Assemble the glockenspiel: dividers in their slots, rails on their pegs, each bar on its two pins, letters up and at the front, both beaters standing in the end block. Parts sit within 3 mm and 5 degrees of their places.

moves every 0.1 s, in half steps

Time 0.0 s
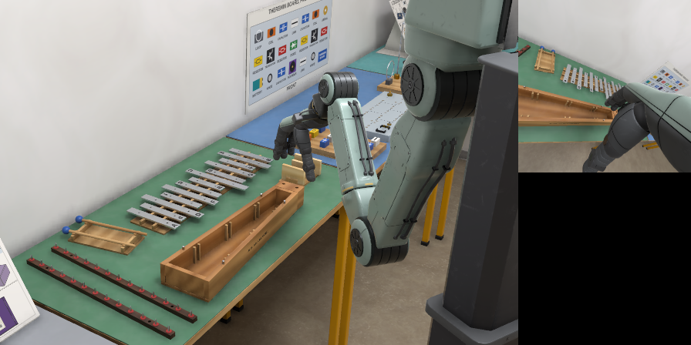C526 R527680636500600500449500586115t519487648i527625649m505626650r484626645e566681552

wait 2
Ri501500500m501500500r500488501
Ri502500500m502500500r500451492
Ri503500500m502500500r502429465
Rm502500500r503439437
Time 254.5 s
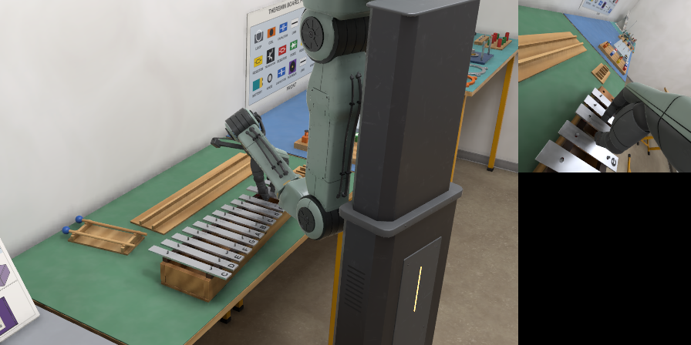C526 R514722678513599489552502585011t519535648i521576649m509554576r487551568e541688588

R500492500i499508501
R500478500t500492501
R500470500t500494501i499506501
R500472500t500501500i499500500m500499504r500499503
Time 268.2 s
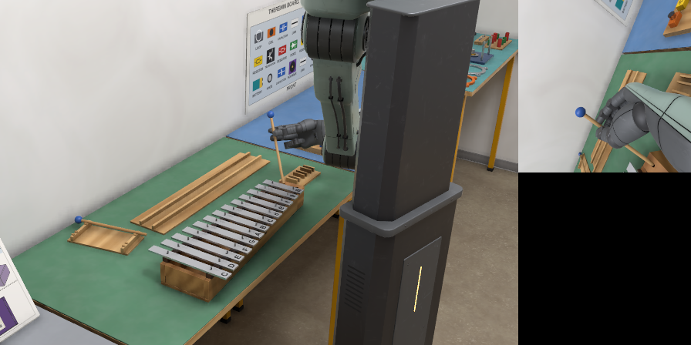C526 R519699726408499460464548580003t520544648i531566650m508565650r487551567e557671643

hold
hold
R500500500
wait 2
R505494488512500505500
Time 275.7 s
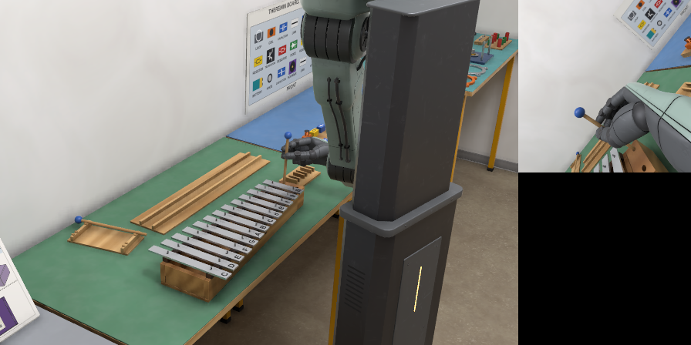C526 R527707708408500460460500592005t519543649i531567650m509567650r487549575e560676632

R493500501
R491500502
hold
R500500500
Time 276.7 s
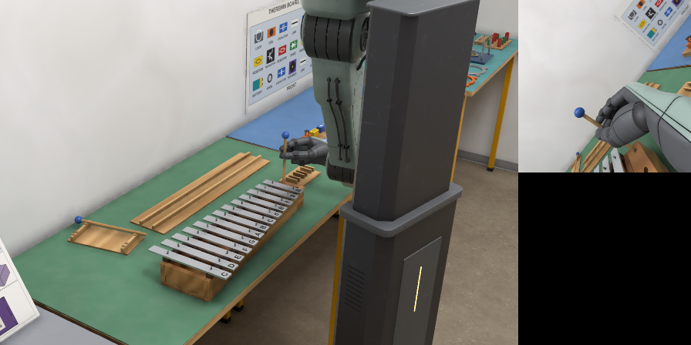C526 R526707708408500460460500592006t520542649i531567650m509567650r487549575e559676632

hold
Rt500499500i500502500m500502500
Rt500499500i500502500m500502500
Rt500495500i500505500m500505500
Rt500493500i500509500m500508500r500499502
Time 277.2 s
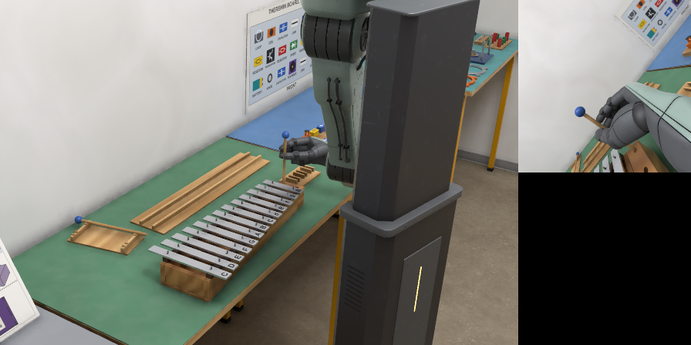C526 R526707708408500460460500592013t520539649i531571650m509571650r487549575e559676632

Rr500499504
Rt500497500
Ri499501500r500500503
hold
hold
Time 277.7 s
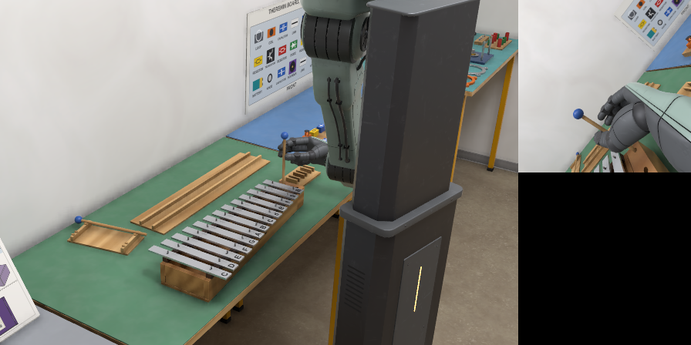C526 R526707708408500460460500592023t520535649i530577650m509577650r487548579e559676632

hold
R497500497
R498500494
hold
R499500499
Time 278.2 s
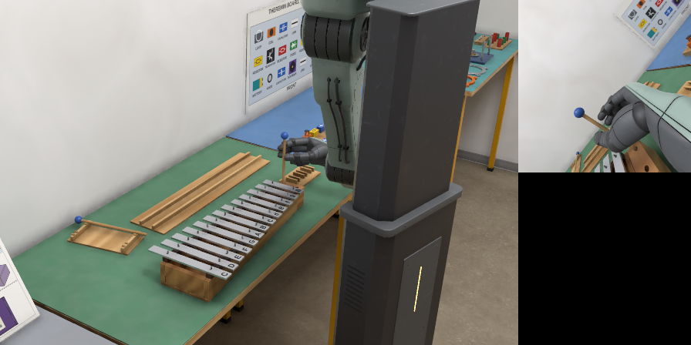C526 R526707708408500460460500592023t520535649i530577650m509577650r487548579e559677631

hold
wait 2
Rt500505500i500496500m499496500
Rt500506500i500495500m499494500
Rt500506500i500495500
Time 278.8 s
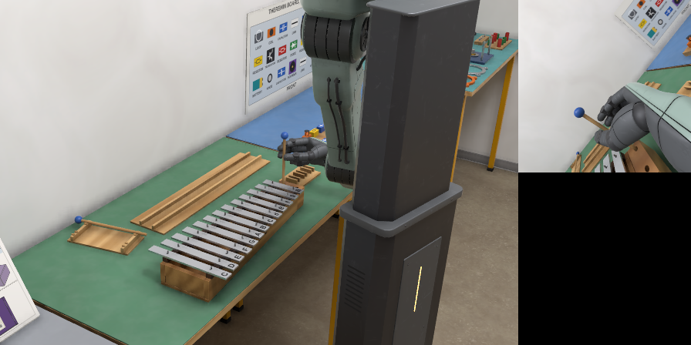C526 R526707708408500460460500592017t520538649i530574650m508574650r487548579e559677631

Rt500506500i500494500m500494500
Rt500505500i500494500m500494500
Rt500505500i500494500m500494500
Ri500494500m500497500
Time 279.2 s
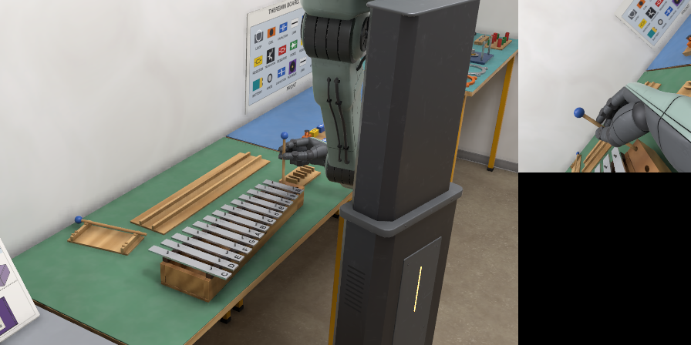C526 R526707708408500460460500592006t520543649i531568650m508568651r487548579e559677631

Rt500502499i500497499m500498499
Rt500505498m500497498r500500499
Rr500500497
hold
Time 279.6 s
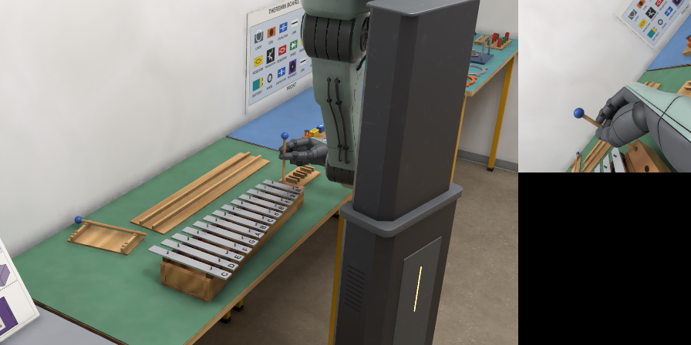C526 R526707708408500460460500592005t520543649i531567650m508567650r487548578e559677631

Rr500500497
hold
hold
R503500503
R505500506r500501499
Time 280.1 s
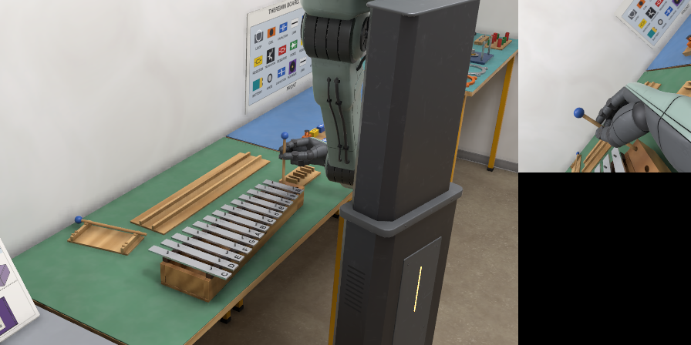C526 R526707708408500460460500592004t520543649i531567650m508567650r487548575e559677632

hold
hold
hold
hold
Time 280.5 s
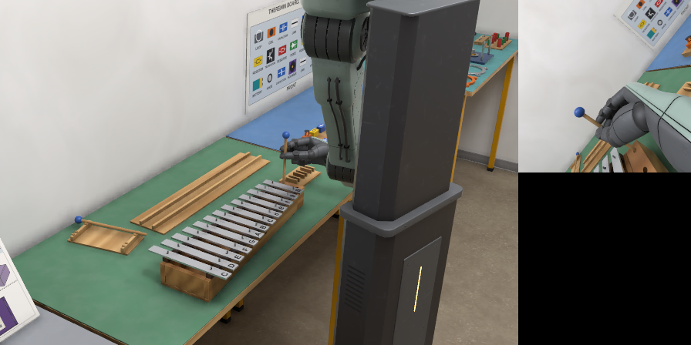C526 R526707708408500460460500592004t520543649i531567650m508567650r487549575e560676632

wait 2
Rt500503500i500499500m500499500
Rt499500500i500499500m500499500
Rt500499500i500501500m500501500
hold
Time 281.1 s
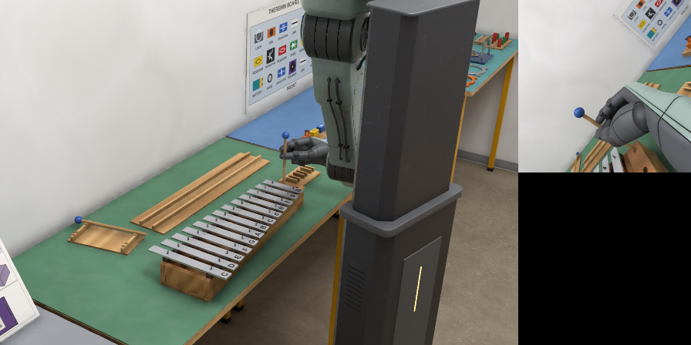C526 R526707708408500460460500592007t520542649i531567650m508568651r487549575e560676632

Rt500499500i500502500m500502500
Rt500499500i500502500m500502500
Rt500495500i500505500m500505500
Rt500493500i500508500m500508500r500499503
Rr500499504
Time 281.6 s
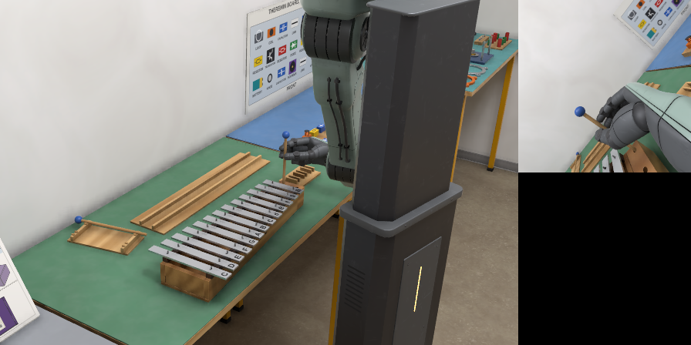C526 R526707708408500460460500592016t519538649i531572650m508573650r487549575e560676632

Rr500499504
Rt500499499m500502499
Rr500500501
Rr500500501
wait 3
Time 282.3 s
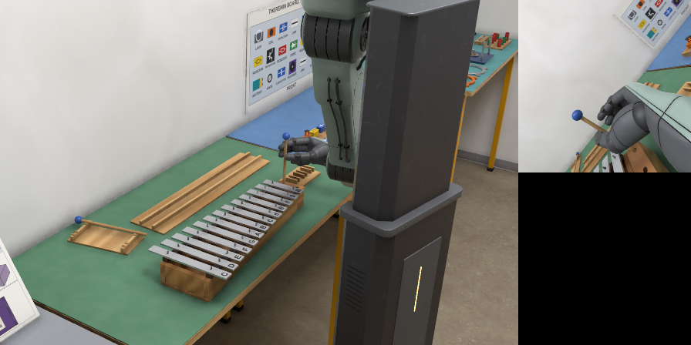C526 R526707708408500460460500592023t519535648i531577650m508578650r487548580e560676632

R503500503
R504500504
R504498504
R504498504
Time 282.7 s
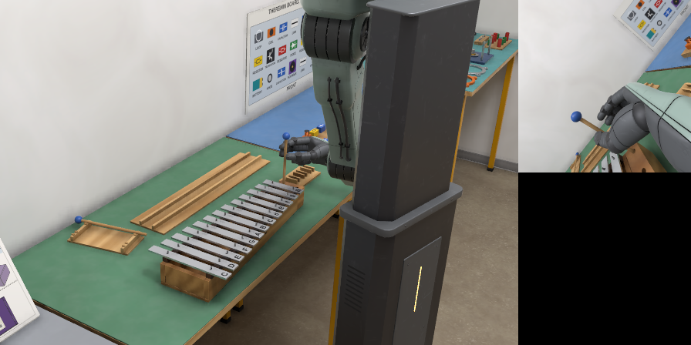C526 R527707709408500460460500592023t519535648i531577650m508578650r487548580e560676633

R501500504
hold
R496500501
R496500501
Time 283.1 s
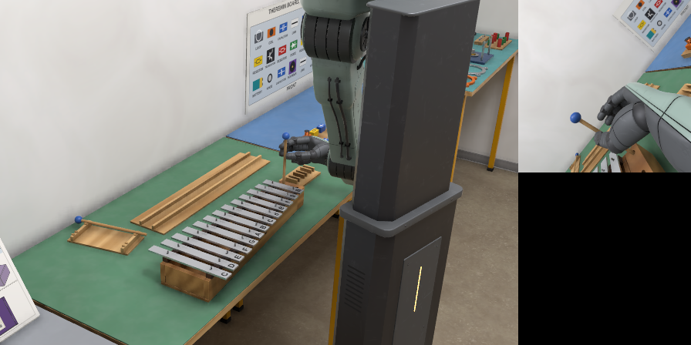C526 R527707710408500460460500592023t519535648i531577650m508578650r487548580e560675634

hold
R499500501
hold
R499500501
hold
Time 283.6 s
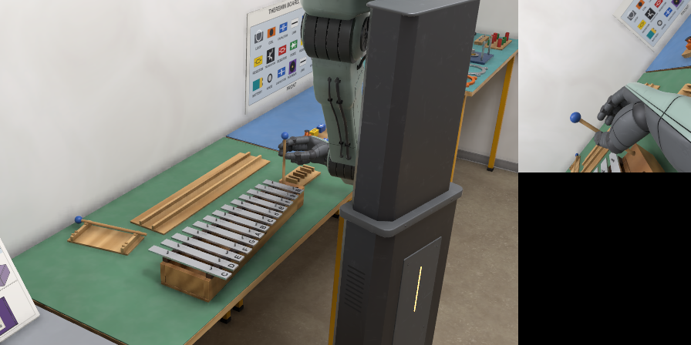C526 R526707710408500460460500592023t519535648i531577650m508578650r487548580e560675634

hold
hold
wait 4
R517498507
R536498516
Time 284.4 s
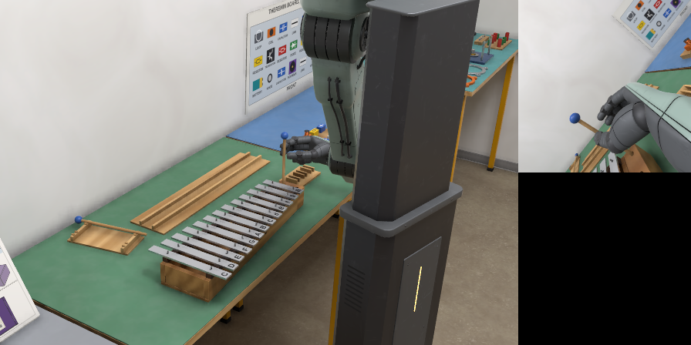C526 R529707711408500460460500592023t519535648i531577650m508578650r487548580e561674636

R544496522499500499500
R541494525500502497500
R523482525502504493500
R500470524502506487500
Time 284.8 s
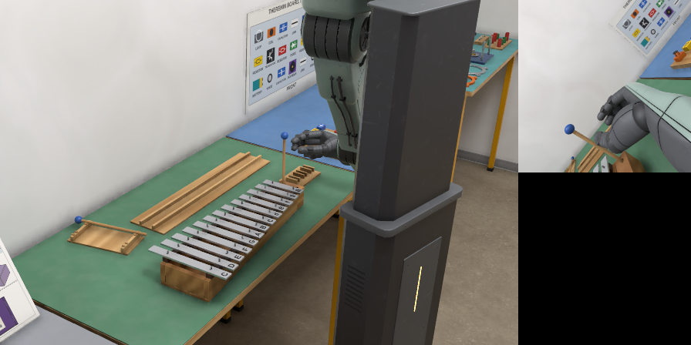C526 R536704717408503462462501593023t519535648i531577650m508578650r487548580e567669642

R483462520502510485500
R476462518504512486500
R473462518504510486500
R468462515504512483500
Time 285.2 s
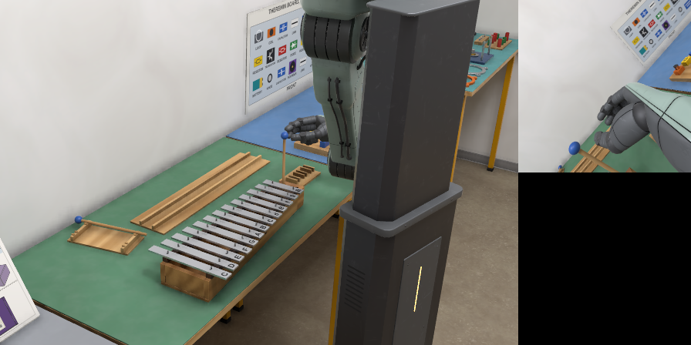C526 R530696722406516470470502595023t519535648i531577650m508578650r487548580e561675634

R462460512503514482500
R457460509503514482500
R449462503504514480500
R442466495504514478500
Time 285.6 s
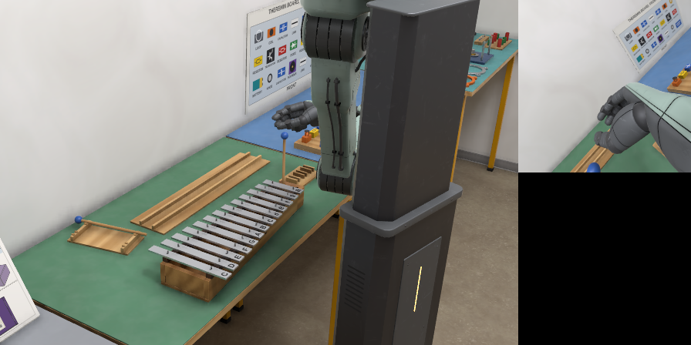C526 R520689724407532480481504598023t519535648i531577650m508578650r487548580e554680626

R438470491504516478500
R427476481503516476500
R418482471502516475500
R414486464503516473500
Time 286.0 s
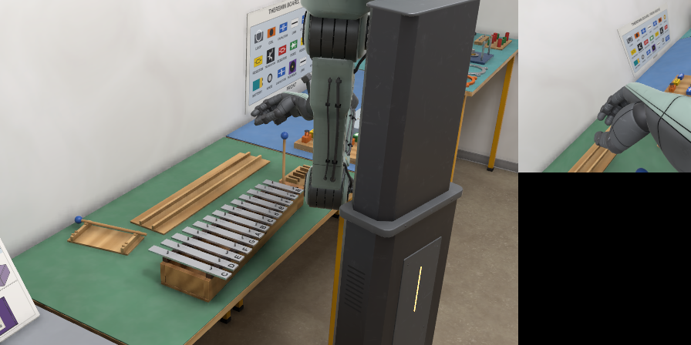C526 R504684719414551493494505600023t519535648i531577650m508578650r487548580e545685614

R413494457504514475500
R412500455503514476500
R418504455501514477500
R423508456500512479500
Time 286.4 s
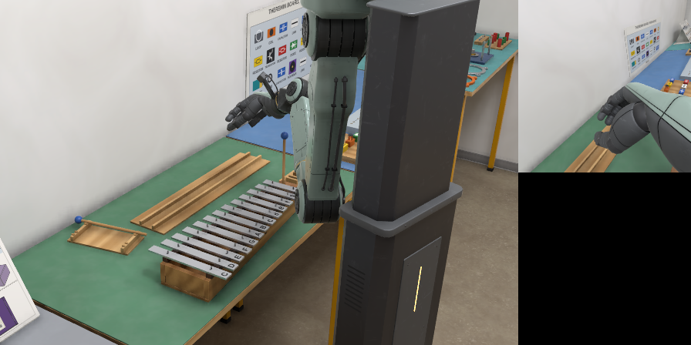C526 R485685709425566503506503600023t519535648i531577650m508578650r487548580e539687602

R425510457498510480500
R426512459500508482500
R427514460500508482500
R429514462498508480500
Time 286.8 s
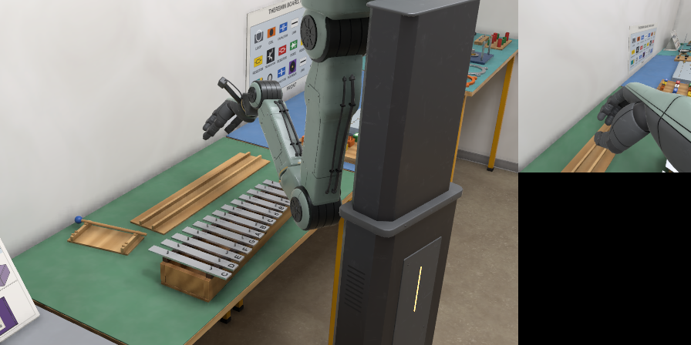C526 R469689700436577507514502599023t519535648i531577650m508578650r487548580e538687597

R426518462498508480500
R424520460497508481500
R423522459496506480500
R420524458497506479500
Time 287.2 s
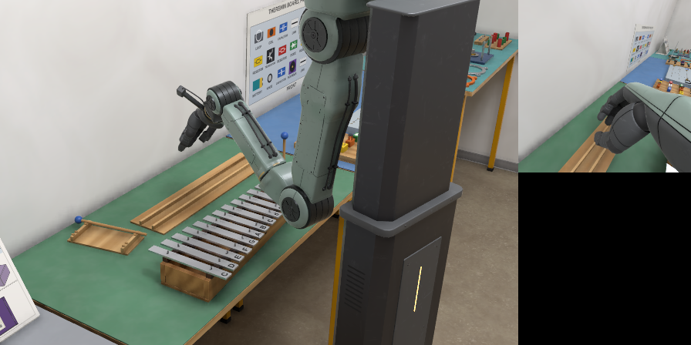C526 R453693691450586510520501598023t519535648i531577650m508578650r487548580e532687599

R416528457497506479500
R408532453494506478500
R400538450493508474500
R400542450495506473500
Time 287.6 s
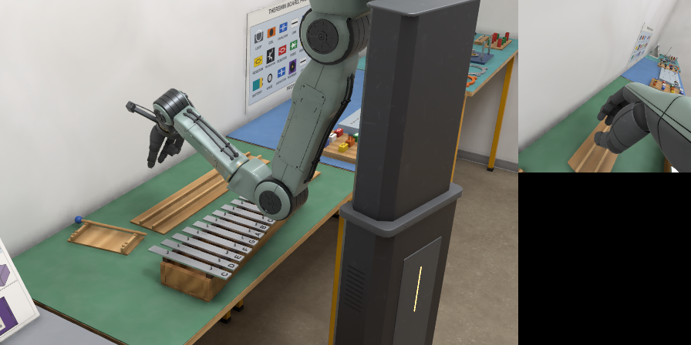C526 R433702680467594510526499596023t519535648i531577650m508578650r487548580e518684604

R404544452494506476500
R412544455493506477500
R420542458493504480500
R427542463494502481500
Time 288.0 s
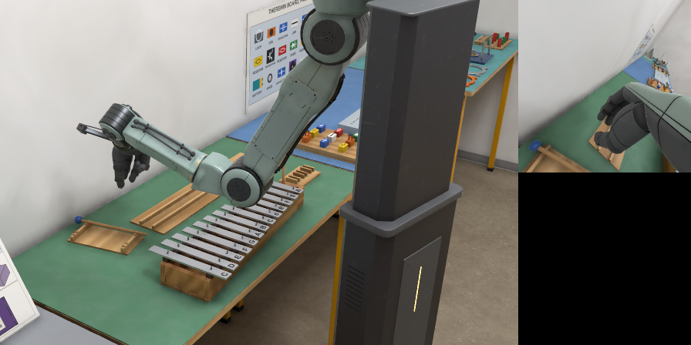C526 R415712670485599507530498595023t519535648i531577650m508578650r487548580e499677606

R435542469495502483500
R444542473495502486500
R449542476494502487500
R457546479495502488500
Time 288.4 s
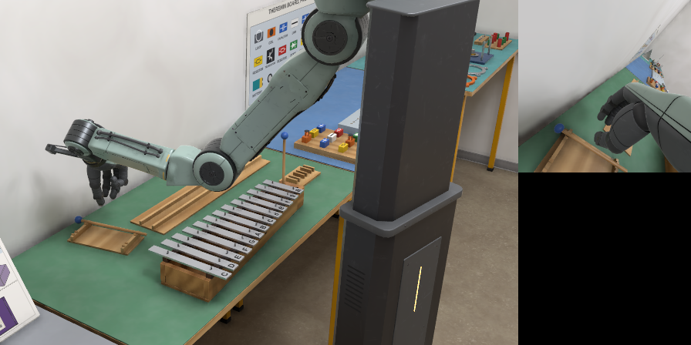C526 R403722664497600503532498595023t519535648i531577650m508578650r487548580e483668607

R466548482496500493500
R478544487499500496500
R489534494499500499500
R496518498
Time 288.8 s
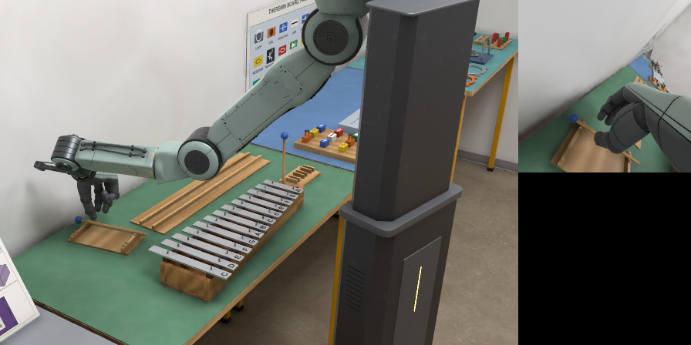C526 R399731661501600502532498595023t519535648i531577650m508578650r487548580e475662607

R500506500
hold
hold
hold
R497512500500502500500
